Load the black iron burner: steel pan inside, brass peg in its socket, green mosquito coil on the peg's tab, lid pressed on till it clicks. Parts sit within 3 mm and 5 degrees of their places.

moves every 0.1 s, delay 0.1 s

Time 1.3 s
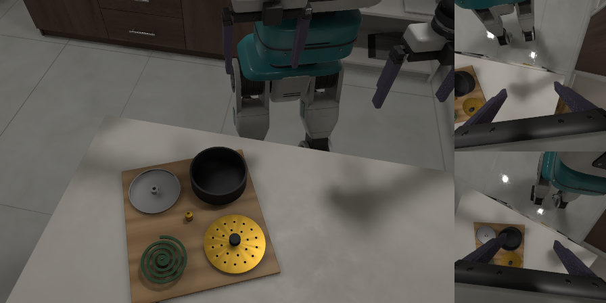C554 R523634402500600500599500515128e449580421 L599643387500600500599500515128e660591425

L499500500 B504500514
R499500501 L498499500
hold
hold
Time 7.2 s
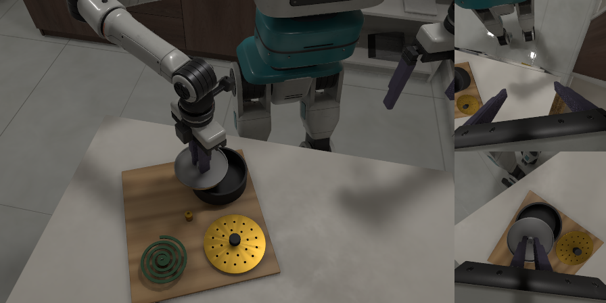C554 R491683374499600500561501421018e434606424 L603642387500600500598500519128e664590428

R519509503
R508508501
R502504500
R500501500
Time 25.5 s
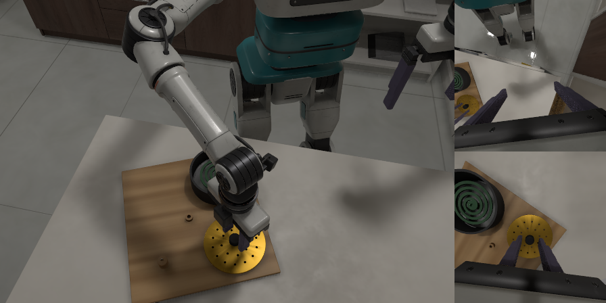C554 R508695333500600500561500421044e467608394 L603642387500600500598500519128e664590428

R500511500
hold
hold
R500500500500500500460
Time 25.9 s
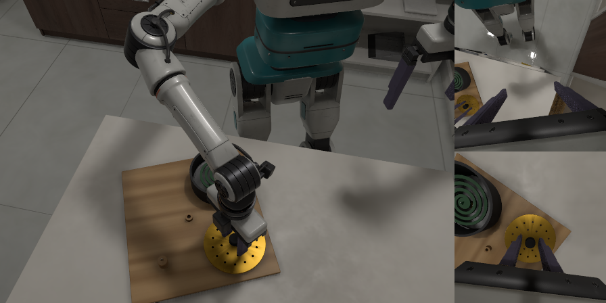C554 R507700333500600500561500421044e468611394 L603642387500600500598500519128e664590428

R500500500500500500460
R500500500500500500460
hold
R500500500500500500471
hold
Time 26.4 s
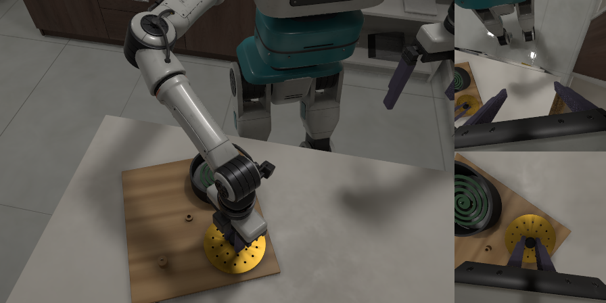C554 R507700333500600500561500421025e468611394 L603642387500600500598500519128e664590428

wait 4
R500491501
R499480502
R498466509
R497458520
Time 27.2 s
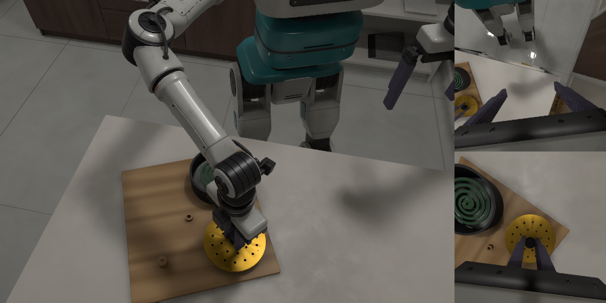C554 R507696334500600500561500421025e467609394 L603642386500600500598500519128e664590428

R494463533
R491475545e468484526
R489488553
R489496556
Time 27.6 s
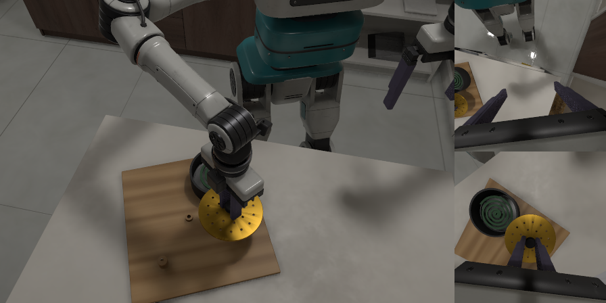C554 R504681347500600499561499421025e455601403 L603642387500600500598500519128e664591428

R489500555
R489502551
R493508535
R497514518
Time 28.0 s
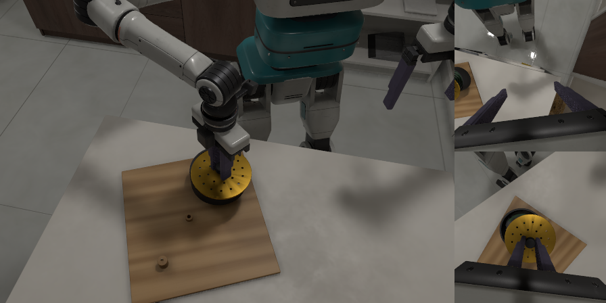C554 R499680370500600499561499421025e440603417 L603642387500600500598500519128e664591428

R499512507
R499506502
hold
R500500500
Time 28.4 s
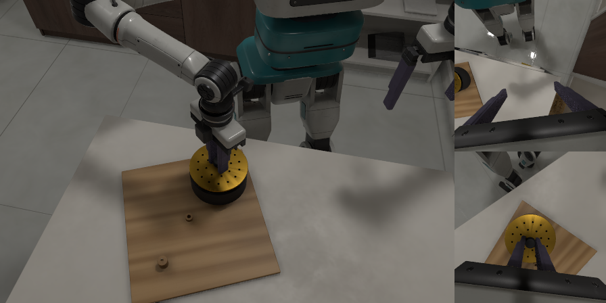C554 R498685375500600500561500421025e438605419 L603642386500600500598500519128e664591428

hold
hold
R500504500
R500509500
R500510500e503498497
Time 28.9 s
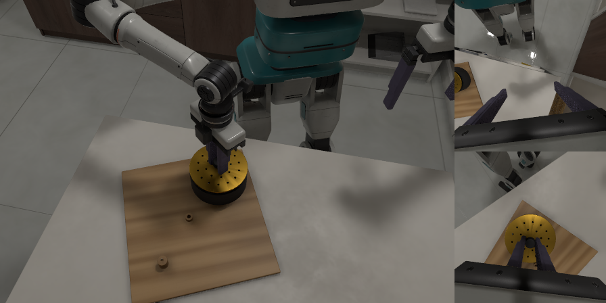C554 R498686375500600500561500421025e438605419 L603642387500600500598500519128e664590428

R500509500e502498498
R500509500
R500512500
hold
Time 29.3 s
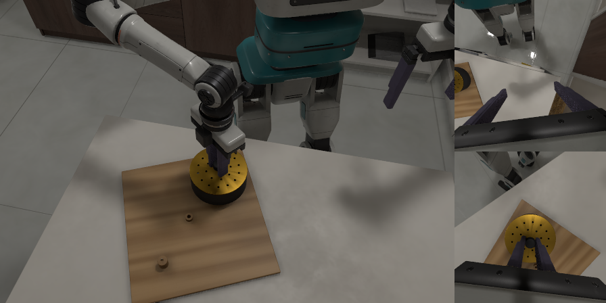C554 R498689375500600499561499421025e439605418 L603642387500600500598500519128e664591428

hold
R500507500
R500504500
R500500500
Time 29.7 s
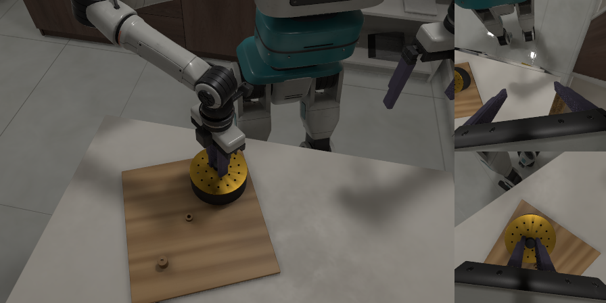C554 R498689375500600500561500421025e439605418 L603642387500600500598500519128e664591428

R500497500
hold
hold
R500497500500500500519
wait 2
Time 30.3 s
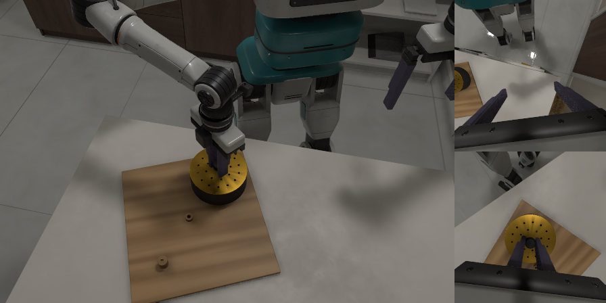C554 R498689375500600500561500421025e439605418 L603642386500600500598500519128e664591428

hold
hold
hold
R500500500
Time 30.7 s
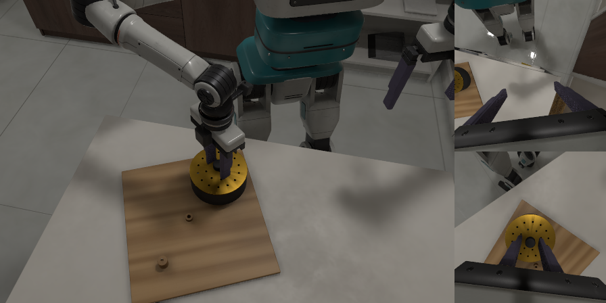C554 R498688375500600500561500421044e438605419 L603642387500600500598500519128e664591428

R500495500
R500487500
R500476500
R500466500
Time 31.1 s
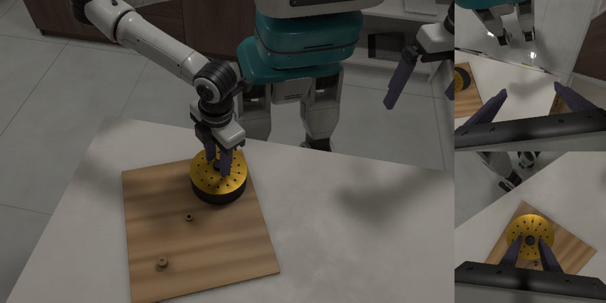C554 R498684375500600500561500421044e438604419 L603642387500600500598500519128e664591428

R500462500
R500463501
R500472501
R500483500e502491500
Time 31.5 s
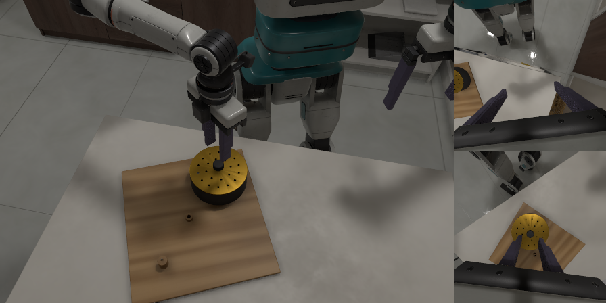C554 R498668375500600499561499421044e438601421 L603642387500600500598500519128e664591428

R500493500
hold
hold
hold
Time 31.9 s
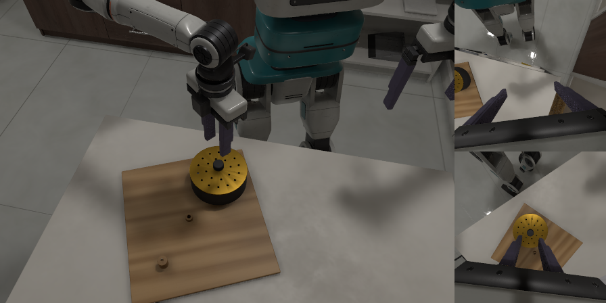C554 R498665375500600500561500421044e438599421 L603642387500600500598500519128e664590428

hold
hold
hold
hold
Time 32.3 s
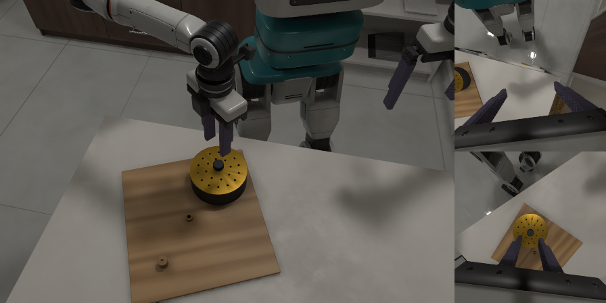C554 R498665375500600500561500421044e438599421 L603642387500600500598500519128e664590428

hold
hold
hold
hold
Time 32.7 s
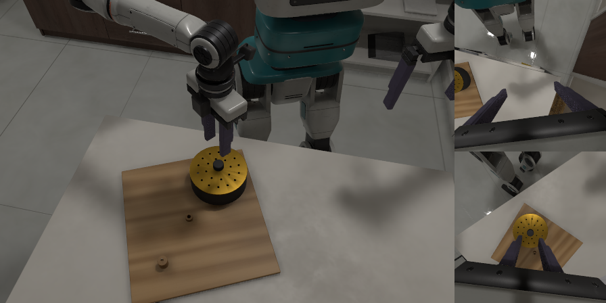C554 R498665375500600500561500421044e438599421 L603642387500600500598500519128e664590428

done
